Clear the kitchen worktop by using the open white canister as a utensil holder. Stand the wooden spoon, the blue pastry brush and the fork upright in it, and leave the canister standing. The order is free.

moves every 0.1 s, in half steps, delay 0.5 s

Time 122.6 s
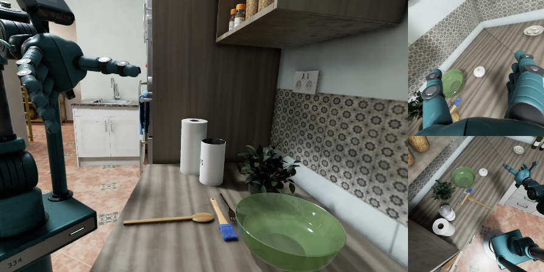C514 R455504341579530446438537430126t500424645i535574647m512574647r488574647l465574647

hold
Ri500503499l500503499
Ri500511495l500511495
Ri500517491l500517491
Ri500520489l500520489
Ri500514491l500514491
Ri500513490l500513490
Ri500506495l500506495
Ri500509492l500509492
Ri500506494l500506494
R506506508503500503500t500504500m500496500r500496500
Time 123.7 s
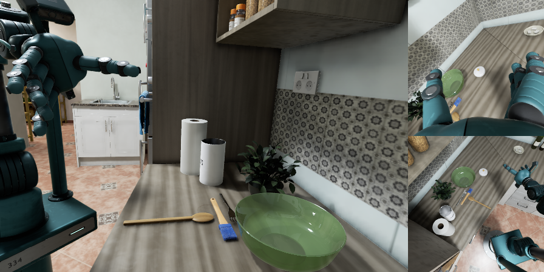C514 R455504341579530446438537430126t500424645i535589639m512574647r488574647l465589639

R513518521510500509500t500507500m500493500r500493500
R520530533515498515500t500510500m500490500r500490500
R524540542521498520500t500511500m500490500r500490500
R530548552525498524500t500510499m500489499r500489499
R538556560528498527500t500508499m500489499r500489499
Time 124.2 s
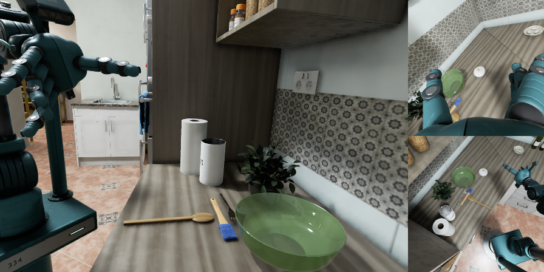C514 R455504341579530446438537431126t500424644i535600632m512574647r488574647l465600632

R540562566529496529500t500506500m500489500r500489500
R541562568530496526500t500506499m500490500r500490500
R541560568527498524500t500507499m500489498r500489498
R541560568526498522500t500508499m500488493r500488493
R540560570525496518500t500509500m500488489r500488489
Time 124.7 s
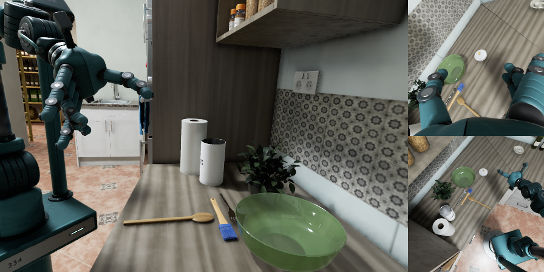C514 R461513351574548453434538436106t500436645i535598633m512560647r488560647l465598633

R540560570521498515500t500510499m500489486r500489486
R539560568521500513500t500511497m500490490r500490490
R540560570520500511500t500511493m500490494r500490494
R539560568516500508500t500511490m500490498r500490498
R539562568516500507500t500510488m500495500r500495500
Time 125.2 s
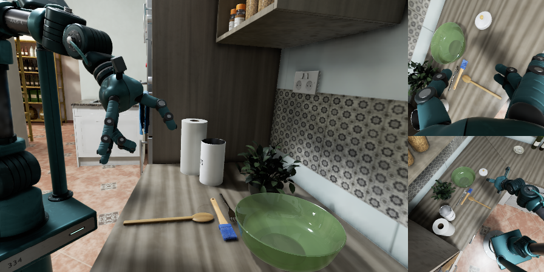C514 R472531370559576472426537445077t500445644i535598633m512541643r488541643l465598633

R539562568514500507500t500510489m500495500r500495500
R538562567512500508500t500510492m500496500r500496500
R539564568512502508500t500508496
R536566567510502509500t500507499
R536564567508502510500t500507501
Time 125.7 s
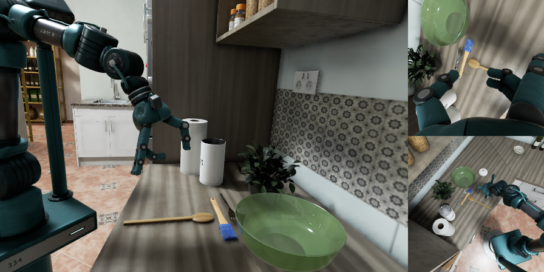C514 R481546388551584484422538450050t500459640i535598633m512526631r488526631l465598633

R538564567508504510500t500503501i500504496l500504496
R539564568509506511500t500505499i500502498m500497499r500497499l500502498
R541562569509506516500t500502500i500504496m500499500r500499500l500504496
R545556568509506522500t500502499
R550554570510508529500t500504498i500503498m500498499r500498499l500503498
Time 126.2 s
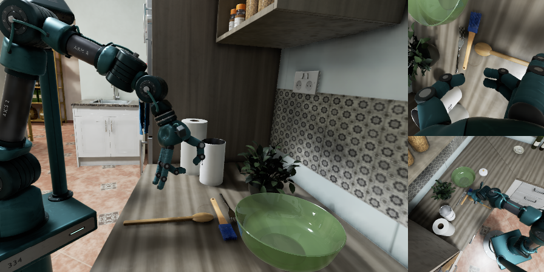C514 R492563406544589493418537456031t500471628i535598633m512521631r488521631l465598633

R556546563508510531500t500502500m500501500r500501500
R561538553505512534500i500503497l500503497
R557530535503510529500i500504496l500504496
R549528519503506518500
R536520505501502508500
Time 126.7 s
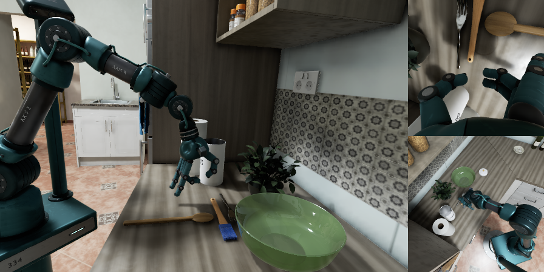C514 R502580424531595498412528463025t500476628i535597634m512519630r488519630l465597634

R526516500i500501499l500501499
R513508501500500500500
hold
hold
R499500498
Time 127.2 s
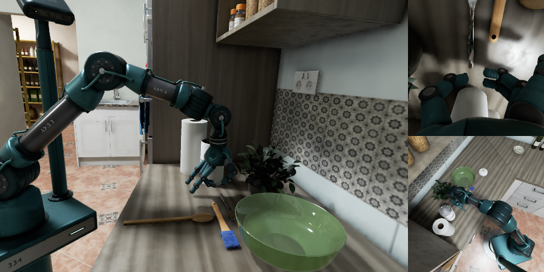C514 R517590436505600501404505472024t500478628i535602629m512520630r488520630l465602629

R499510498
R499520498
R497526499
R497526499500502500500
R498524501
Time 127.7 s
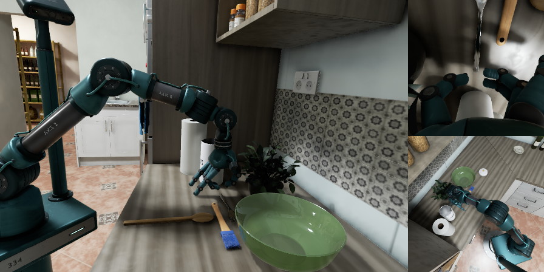C514 R520592436504600501404504472024t500478628i535602629m512520630r488520630l465602629

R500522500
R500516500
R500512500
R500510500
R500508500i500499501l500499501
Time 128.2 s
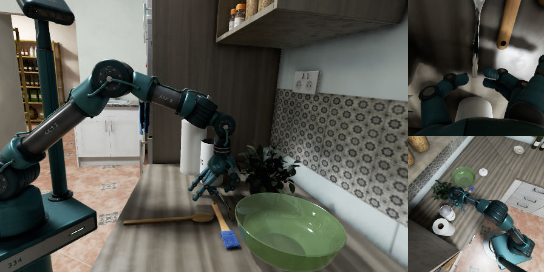C514 R519597436504600501404504473024t500478628i535602629m512520630r488520630l465602629

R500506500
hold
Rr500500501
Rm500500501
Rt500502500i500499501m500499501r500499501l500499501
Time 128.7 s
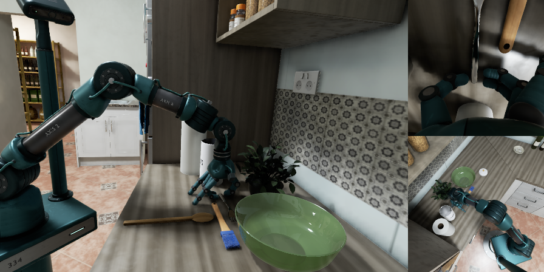C514 R519601436504600501404504473024t500478628i535603628m512520630r488520630l465603628

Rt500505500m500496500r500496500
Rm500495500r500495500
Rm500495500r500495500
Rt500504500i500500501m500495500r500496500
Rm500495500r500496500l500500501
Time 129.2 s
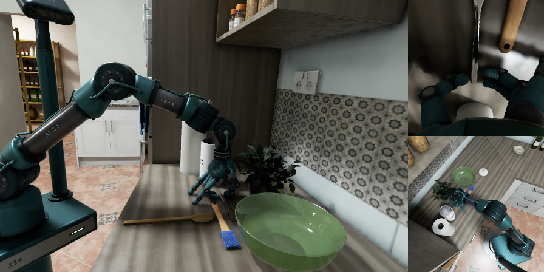C514 R519601436503600501404503473024t500478628i535603629m512520630r488520630l465603629

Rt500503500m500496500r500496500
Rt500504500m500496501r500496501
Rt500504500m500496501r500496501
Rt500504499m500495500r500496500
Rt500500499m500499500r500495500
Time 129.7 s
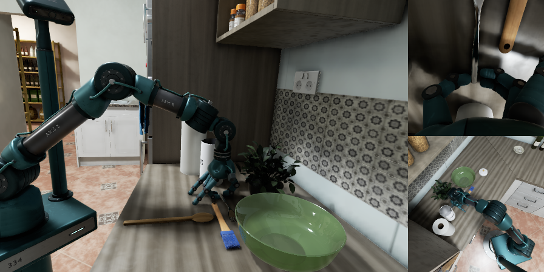C514 R519601436503600501404503473013t500482628i535603629m512514630r488514630l465603628

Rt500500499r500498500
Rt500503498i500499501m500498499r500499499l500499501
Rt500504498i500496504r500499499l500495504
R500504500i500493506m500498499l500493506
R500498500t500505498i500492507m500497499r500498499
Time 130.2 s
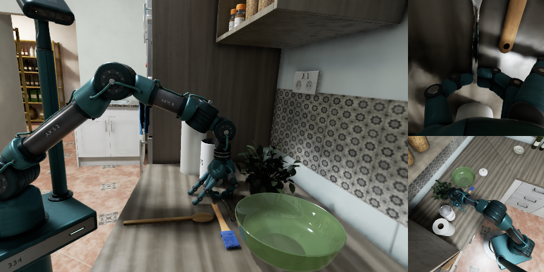C514 R519601436503600501404503473005t500485629i535603629m512509631r488509631l465603629

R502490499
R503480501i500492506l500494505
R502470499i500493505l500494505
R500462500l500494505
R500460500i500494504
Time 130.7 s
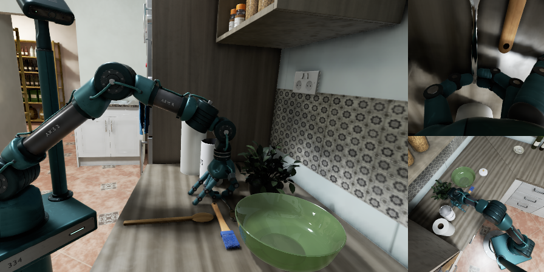C514 R519601436503600500404503473005t500485629i535602630m512509631r488508631l465602630

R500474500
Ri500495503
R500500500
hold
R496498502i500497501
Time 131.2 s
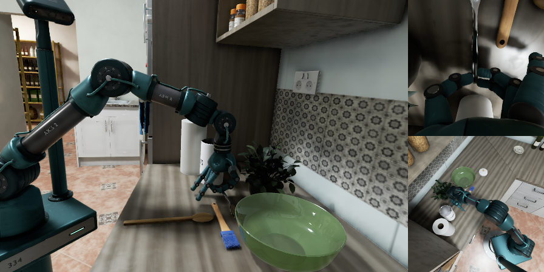C514 R519594436504600501404504473005t500486629i535592638m512509631r488509631l465593637

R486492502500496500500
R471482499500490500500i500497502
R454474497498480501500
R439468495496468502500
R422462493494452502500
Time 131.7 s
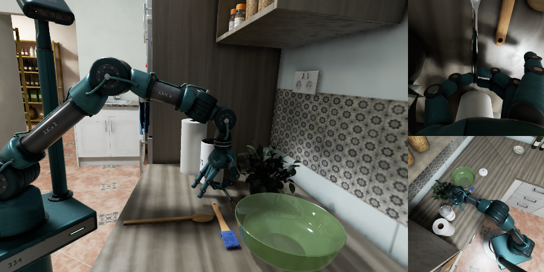C514 R519592436504600501404504473005t500486629i535586641m512509631r488509631l465591638

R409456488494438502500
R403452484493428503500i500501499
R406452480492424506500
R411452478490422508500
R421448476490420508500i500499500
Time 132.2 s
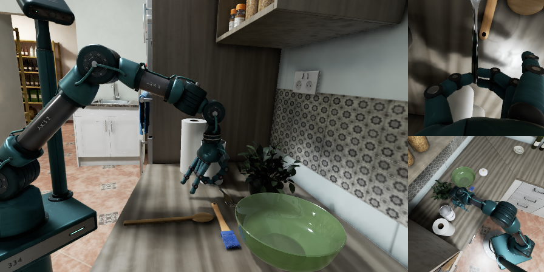C514 R508586435504600500411503455005t500486629i535583643m512509631r488509631l465591638

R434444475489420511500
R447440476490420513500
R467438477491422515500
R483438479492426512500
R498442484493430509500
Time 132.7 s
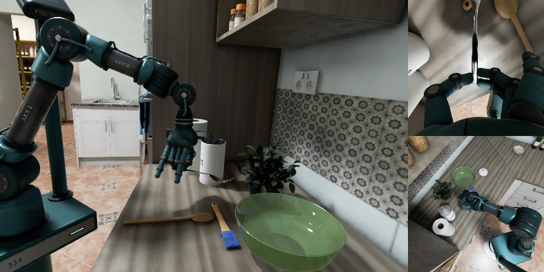C514 R483573430501600495458496409005t500486629i535584642m512509631r488509631l465591638

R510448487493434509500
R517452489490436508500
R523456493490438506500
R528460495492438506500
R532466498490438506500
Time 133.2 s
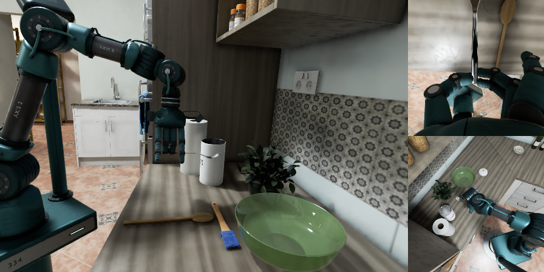C514 R473557424498599487528488405005t500486629i535582643m512509631r488509631l465591639

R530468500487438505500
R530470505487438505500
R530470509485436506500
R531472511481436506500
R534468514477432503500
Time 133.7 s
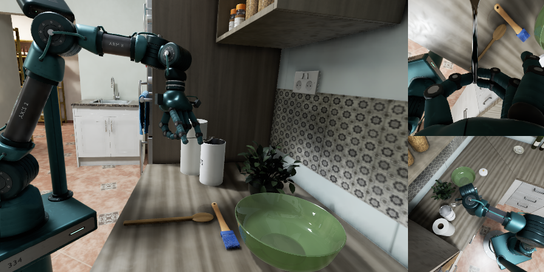C514 R479545422502598479576485437005t500486629i535582643m512509631r488509631l465591639

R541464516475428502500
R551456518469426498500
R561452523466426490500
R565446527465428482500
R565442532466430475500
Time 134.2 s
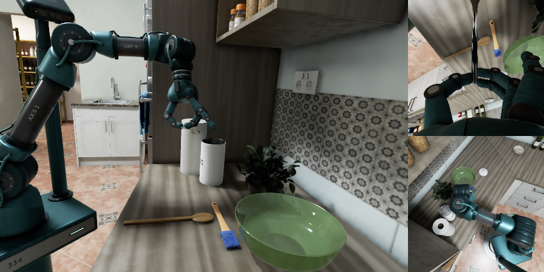C514 R487536423512594470598484491005t500486629i535582643m512509631r488509631l465591639

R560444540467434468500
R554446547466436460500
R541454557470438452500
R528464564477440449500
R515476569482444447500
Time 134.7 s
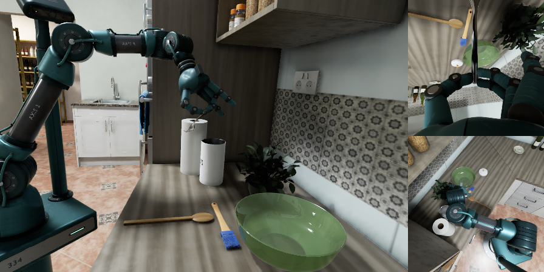C514 R503524429543581460581485557005t500486629i535582643m512509631r488509631l465591639

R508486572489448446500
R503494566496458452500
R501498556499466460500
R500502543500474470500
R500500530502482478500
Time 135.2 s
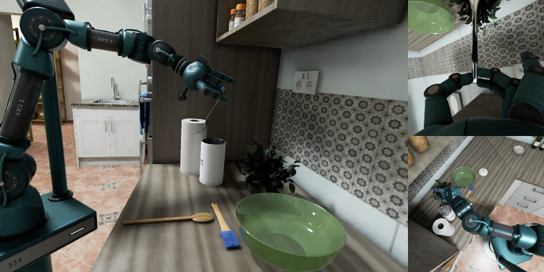C514 R515511443586546478531485594005t500486629i535582643m512509631r488509631l465591639

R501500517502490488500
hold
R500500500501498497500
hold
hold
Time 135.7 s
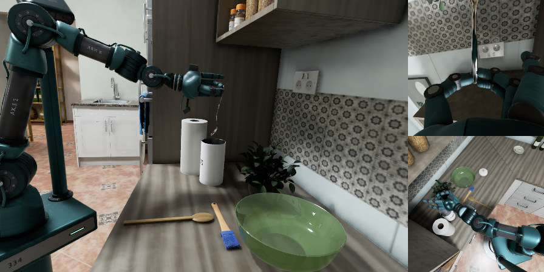C514 R516508459599510506495485599005t500486629i535582643m512509631r488509631l465591639

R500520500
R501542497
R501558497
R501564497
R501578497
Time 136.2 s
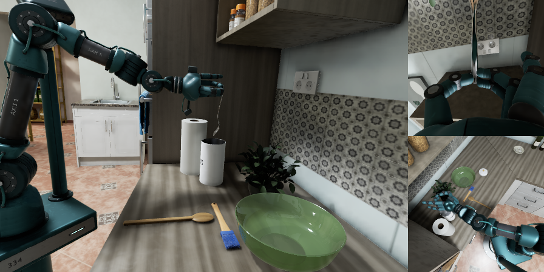C514 R517508460599506510491484598005t500486629i535582643m512509631r488509631l465591639

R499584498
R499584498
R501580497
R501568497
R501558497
